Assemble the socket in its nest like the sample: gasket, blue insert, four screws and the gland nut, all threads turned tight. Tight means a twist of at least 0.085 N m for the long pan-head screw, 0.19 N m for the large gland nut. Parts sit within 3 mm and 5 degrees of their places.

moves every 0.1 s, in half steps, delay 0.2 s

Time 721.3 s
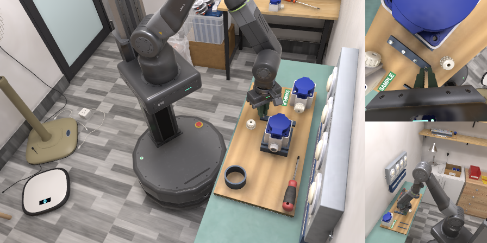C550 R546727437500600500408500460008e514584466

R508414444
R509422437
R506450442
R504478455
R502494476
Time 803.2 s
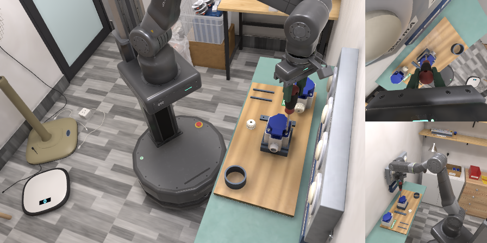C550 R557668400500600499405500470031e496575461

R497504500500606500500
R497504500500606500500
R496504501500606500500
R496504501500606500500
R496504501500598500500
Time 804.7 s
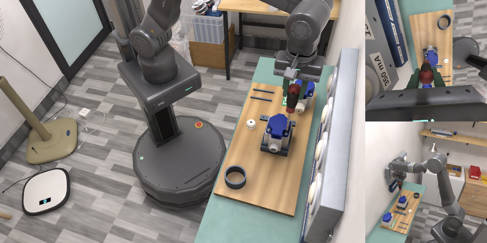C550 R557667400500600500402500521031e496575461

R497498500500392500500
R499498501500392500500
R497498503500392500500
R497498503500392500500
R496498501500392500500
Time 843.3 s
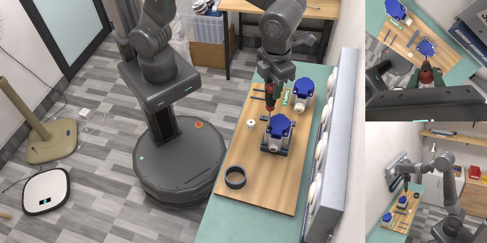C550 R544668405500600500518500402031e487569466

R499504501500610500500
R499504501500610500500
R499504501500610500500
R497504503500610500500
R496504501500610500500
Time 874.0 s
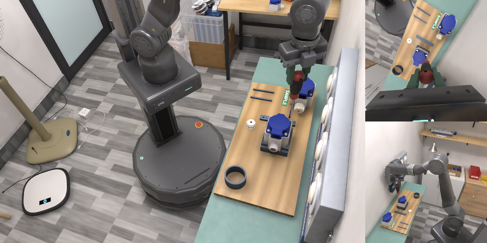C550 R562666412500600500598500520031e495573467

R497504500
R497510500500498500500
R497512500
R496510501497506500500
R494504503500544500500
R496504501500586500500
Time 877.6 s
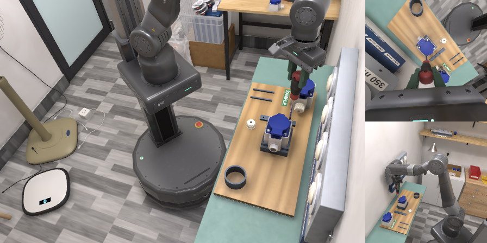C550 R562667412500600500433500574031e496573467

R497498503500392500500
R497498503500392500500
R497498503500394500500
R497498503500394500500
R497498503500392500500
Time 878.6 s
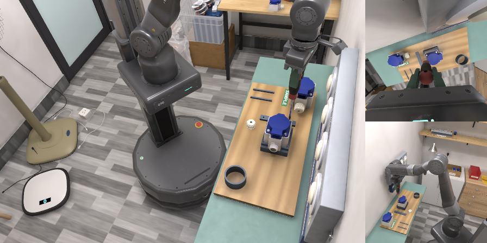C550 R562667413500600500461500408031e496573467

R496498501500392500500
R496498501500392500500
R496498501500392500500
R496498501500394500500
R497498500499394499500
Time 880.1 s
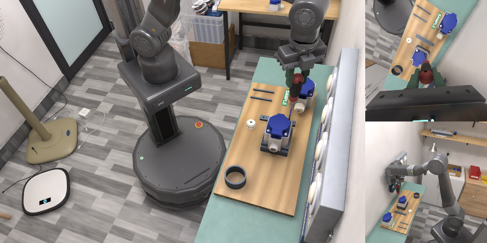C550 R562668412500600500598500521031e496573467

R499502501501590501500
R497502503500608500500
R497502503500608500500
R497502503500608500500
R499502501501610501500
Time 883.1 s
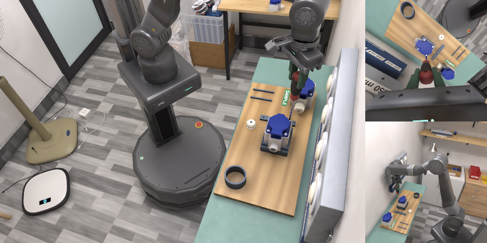C550 R562667412500600500448501586031e496573467

R497498503500394500500
R497498503500392500500
R497498503500392500500
R497498503500392500500
R497498503500394500500
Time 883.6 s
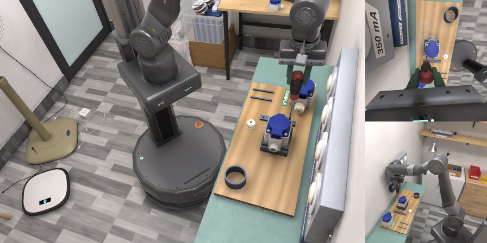C550 R562667412500600500400500503031e496573467

R497498503500394500500
R497498503500392500500
R496498501500392500500
R496498501500392500500
R496496501500394500500
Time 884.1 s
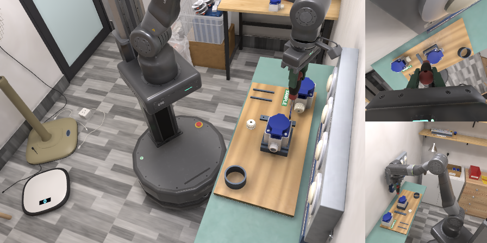C550 R562667413500600500443500418031e496573467

R496496501500394500500
R496498501500392500500
R496498501500392500500
R496498501499392499500
R496498501499392499500
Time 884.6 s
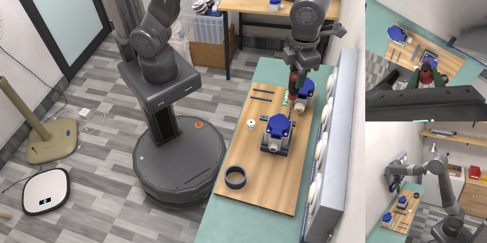C550 R562667413499600501538501408031e496573467

R496498501500394500500
R497498500500394500500
R496498498500392500500
R496498498500400500500
R497504500500438500500
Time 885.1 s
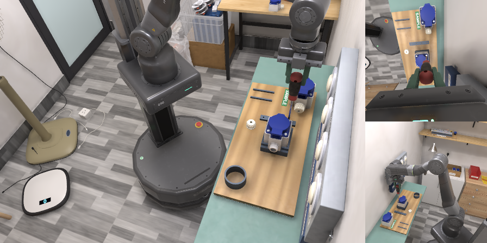C550 R562667412500600500598500482031e496573467

R499510501500478500500
R499508501500496500500
hold
R496502501500500500500
hold
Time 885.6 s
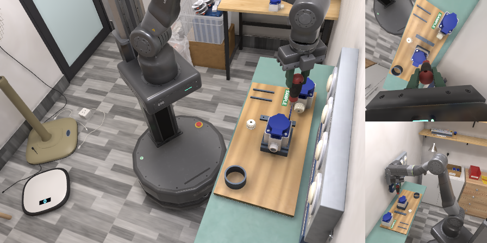C550 R562669412500600500598500521031e496573467

R496502501500508500500
R496502501500546500500
R497502503500586500500
R497502503500604500500
R497502503500608500500
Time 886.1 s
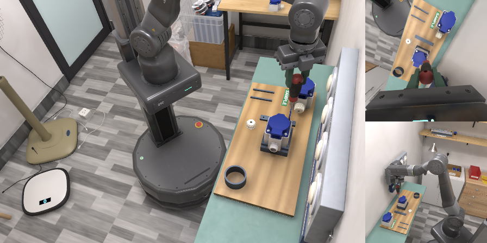C550 R562669412500600500600500499031e496573467

R499502501501610501500
R499502501501610501500
R499502501500610500500
R497502503500610500500
R499502501500608500500
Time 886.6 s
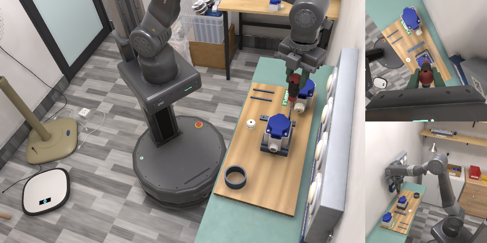C550 R562669412500600500553500416031e496573467

R500502503500608500500
R499502501500610500500
R499502501501610499500
R499502501501610499500
R499502501500608500500
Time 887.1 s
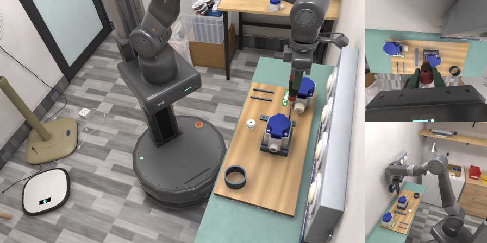C550 R562669413500600500458500409031e496573467

R499502501500608500500
R500502500501610499500
R499502499501610499500
R497502500501610499500
R497502500499610499500
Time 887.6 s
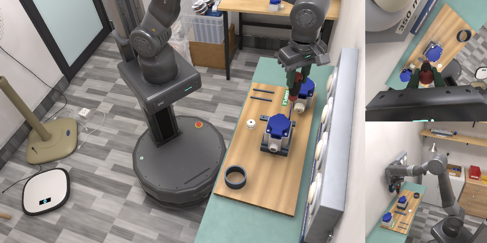C550 R562669412500600500401500486031e497574466

R499502501499608499500
R497502500500608500500
R497502500500610500500
R497502500499610499500
R497502500499602499500
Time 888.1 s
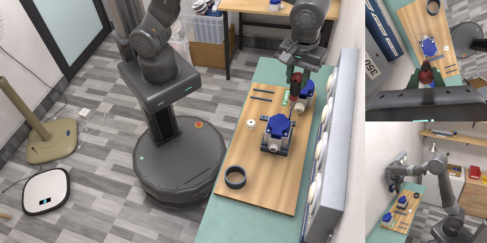C550 R562669412500600500435500576031e497573466

R497496500500566500500
R497490500500518500500
R499488501499460499500
R499492501499416499500
R499496501500398500500
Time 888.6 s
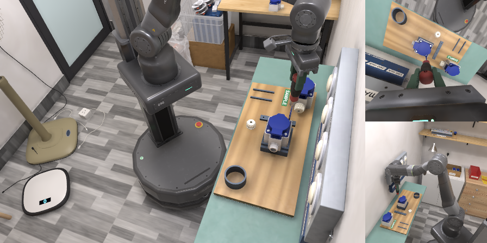C550 R562668412500600500482500598031e496573467

R499498501500394500500
R499498501500392500500
R497498503500392500500
R497498503500394500500
R497498503500394500500
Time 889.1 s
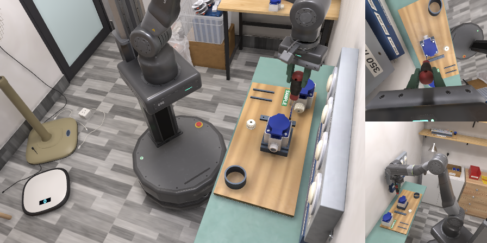C550 R562668412500600500409500542031e496573467

R497498503500392500500
R497498503500392500500
R497498503500394500500
R497498503500394500500
R496498501500392500500
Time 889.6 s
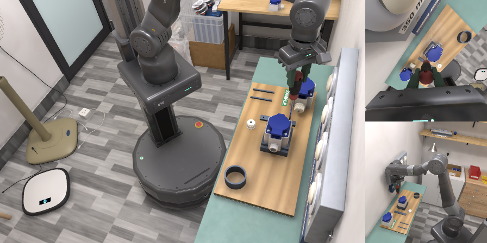C550 R562668412500600500416500446031e496573467

R496498501500392500500
R496496501500392500500
R496496501500392500500
R496498501500394500500
R496498501500394500500
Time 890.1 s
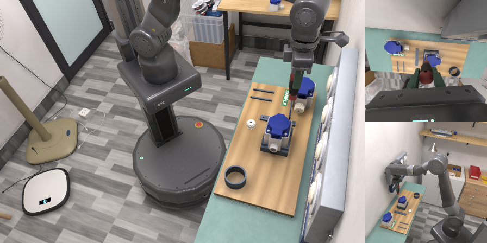C550 R562667413500600501500501400031e496573467

R496498501500392500500
R496498501499392499500
R494498500499392499500
R496498498500394500500
R497498500500394500500
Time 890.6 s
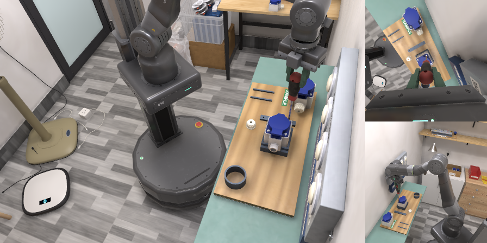C550 R562668413500600500584500446031e496573467

R497498500500400500500
R497504500500436500500
R497510500
R499508501
R496502501500500500500
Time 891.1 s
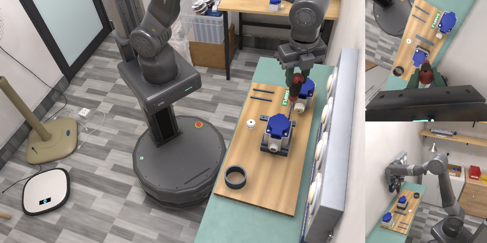C550 R562668412500600500598500520031e496573466

hold
hold
R497502503500544500500
R497502503500590500500
R497502503500608500500
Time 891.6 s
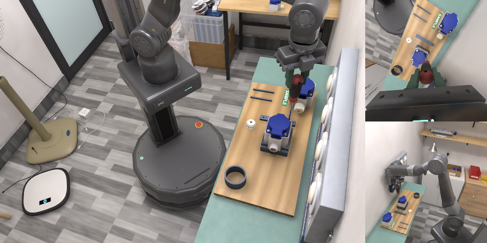C550 R562669412500600500598500517031e496573467

R497502503500608500500
R497502503500610500500
R500502503500610500500
R500502503501610501500
R499502501500610500500
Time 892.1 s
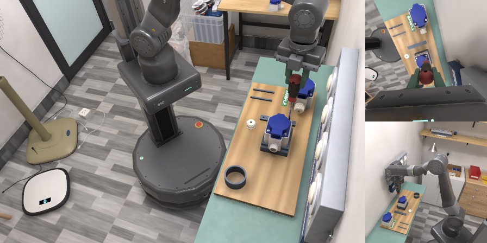C550 R562669412500600500569500428031e496573467

R499502501500610500500
R499502501500608500500
R499502501500608500500
R499502501500610500500
R499502501500610500500
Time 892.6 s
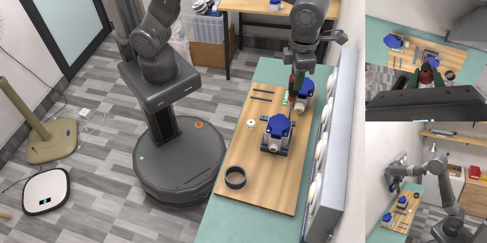C550 R562669413499600500477500403031e497573467

R499502501500610500500
R499502501500610500500
R497502500501608499500
R497502500500608497500
R497502500500610500500
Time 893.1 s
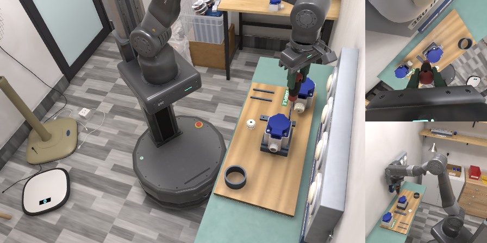C550 R562669412499600500406500467031e497573466

R500502500500610500500
R497502500500610500500
R497502500499610499500
R497502500499610499500
R497502500500608500500
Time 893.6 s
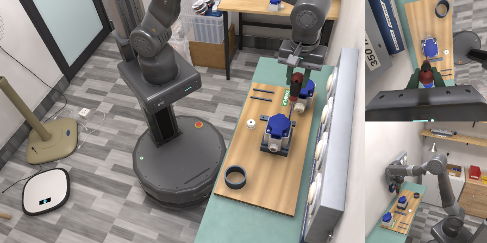C550 R562669412500600500421500562031e497573466

R497502500500602500500
R497496500499566499500
R496490501499518499500
R499488501500460500500
R499492501500416500500
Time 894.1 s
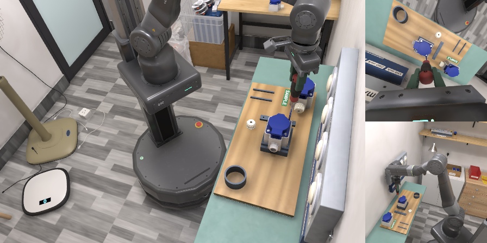C550 R562669412500600500487500599031e496573466

R499498501500398500500
R497498503500394500500
R497498503500392500500
R499498501500392500500
R499498501500394500500
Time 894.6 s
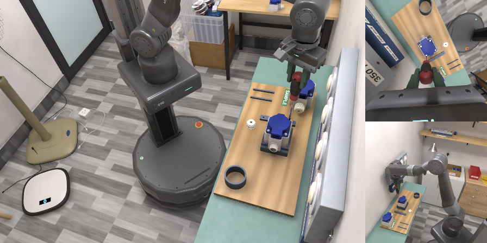C550 R562668412500600500419500559031e496573467

R497498503500394500500
R497496503500392500500
R497496503500392500500
R497498503500394500500
R496498504500394500500
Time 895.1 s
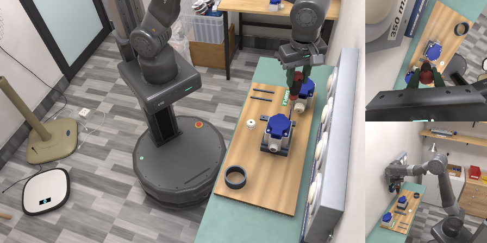C550 R562668412500600500407500464031e496573467

R496498501500392500500
R496498501500392500500
R496498501500392500500
R496498501500392500500
R496498501500394500500
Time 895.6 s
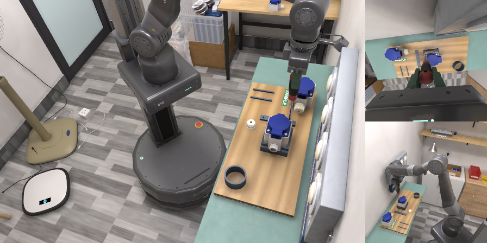C550 R562668413500600500480500402031e496573467

R496498501500394500500
R496498501500392500500
R496498501500392500500
R496498498500394500500
R496498498500394500500
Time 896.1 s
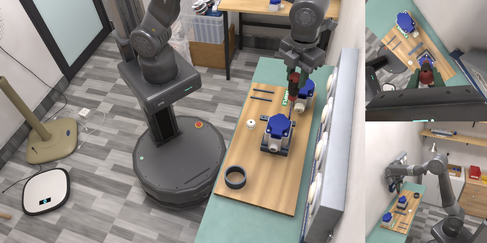C550 R562668413500600500571500430031e496573467

R497498500500392500500
R497498500500400500500
R497504500499436499500
R497510500
hold
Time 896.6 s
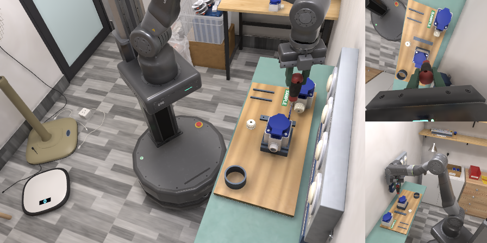C550 R562668412499600500599501516031e496573467

R496502501
hold
hold
R499502501501544501500
R497502503501590501500
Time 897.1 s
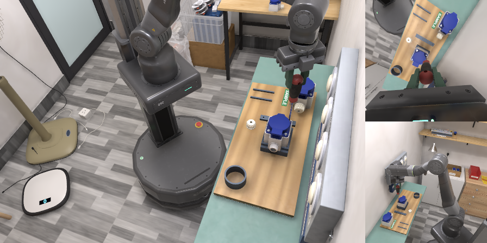C550 R562669412500600499598500520031e496573467

R497502503500608500500
R497502503500608500500
R497502503500608500500
R498502504500610500500
R498502504500610500500
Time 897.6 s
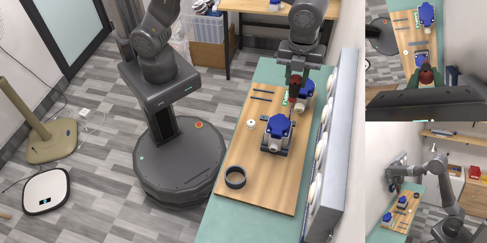C550 R562669412500600500582500443031e496573467

R499502501501610499500
R499502501501610499500
R499502501501610499500
R500502503500610500500
R500502500500610500500
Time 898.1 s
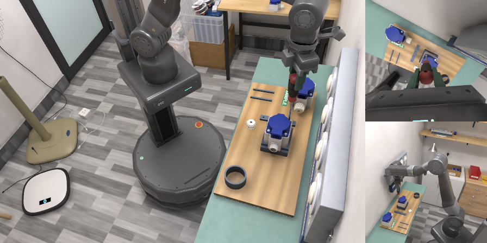C550 R562669413500600500497500400031e496573467

R500502500501608499500
R499502499501608499500
R499502501500610500500
R499502501500610500500
R497502500499610499500
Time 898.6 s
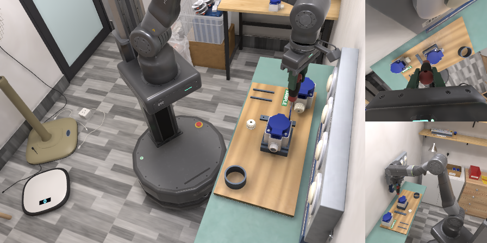C550 R562669412500600500414500449031e497574466

R497502500500610500500
R497502500500610500500
R497502500500610500500
R497502500499610499500
R497502500500610500500
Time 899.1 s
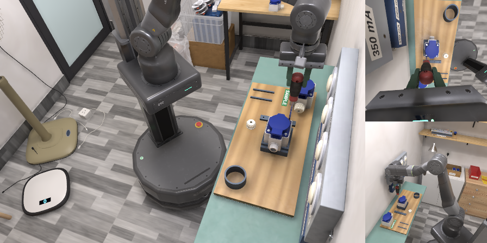C550 R562669412500600500411500545031e497574466

R496502498500608500500
R494502500500602500500
R496496501499566499500
R496490501500518500500
R499488501500460500500
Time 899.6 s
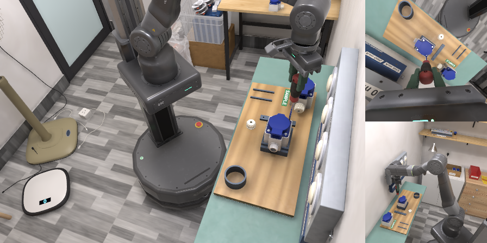C550 R562669412500600500483500599031e496573466

R499492501500418500500
R499496501500398500500
R499498501500394500500
R499498501500392500500
R497498503500392500500
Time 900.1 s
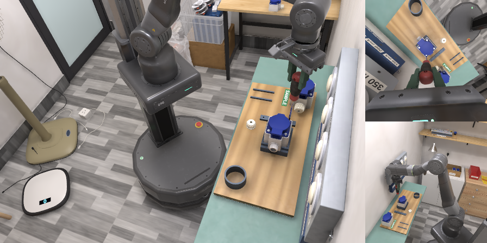C550 R562668412500600500433500574031e496573466

R497498503500392500500
R497498503500394500500
R497498503501394499500
R497498503501392499500
R497496503500392500500
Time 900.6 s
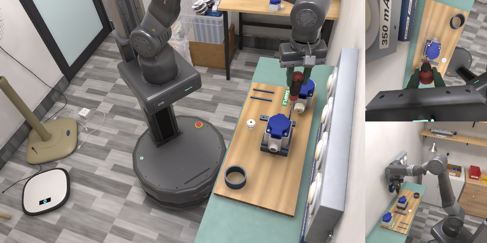C550 R562668412500600500401500484031e496573466

R497496503500394500500
R497498503500394500500
R496498501500392500500
R496498501500392500500
R496498501500392500500
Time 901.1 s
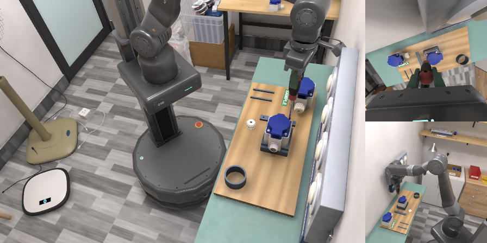C550 R562668413500600501460500408031e496573467

R496498501499392499500
R496498501499394499500
R494498500500394500500
R494498500500392500500
R497498500500392500500
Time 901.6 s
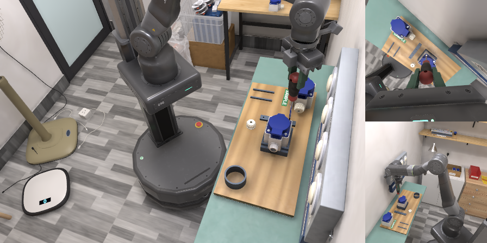C550 R562668413500600500556500417031e496573467

R497498500500392500500
R497498500500394500500
R497498500500400500500
R497504500500436500500
R497510500500482500500
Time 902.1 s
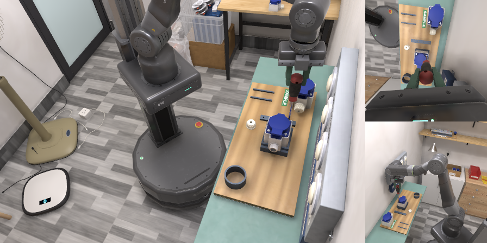C550 R562668412500600500600500501031e496573467

R496508501500534500500
R496502504500570500500
R497502503500586500500
R497502503500588500500
R497502503500590500500
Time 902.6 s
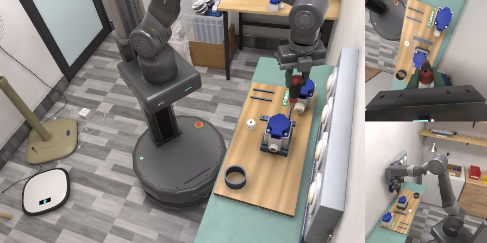C550 R562669412500600499599500487031e496573467

R497502503500590500500
R499502501500590500500
R499502501500584500500
R499502501500552500500
R497502503500520500500
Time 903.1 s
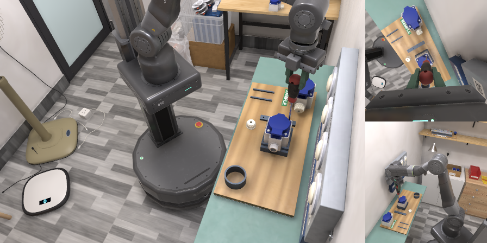C550 R562670413500600500559500419031e497573467

hold
hold
R497502500501516499500
R499504501501532499500
R499504501500538500500
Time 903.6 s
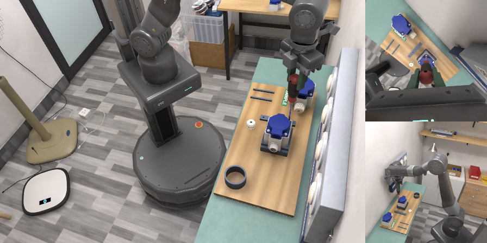C550 R562670413500600499544500410031e496573467

R499504501500538500500
R499504501500538500500
R499504501500538500500
R499504501500538500500
R499504501501538499500
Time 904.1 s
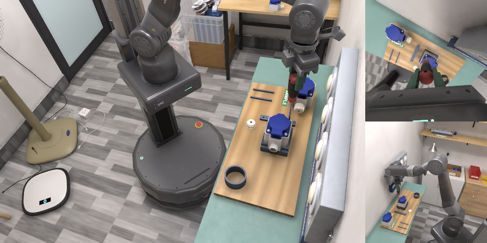C550 R562670413500600500512500401031e497573467

R499504501501538499500
R499504501500538500500
R499504501500538500500
R499504501500538500500
R499502501501538499500
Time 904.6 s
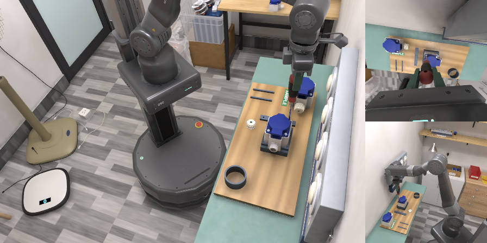C550 R562670413500600500478500402031e497574466

R499502501500538500500
R499502501500538500500
R499502501500538500500
R497502500501538499500
R497502500501540499500
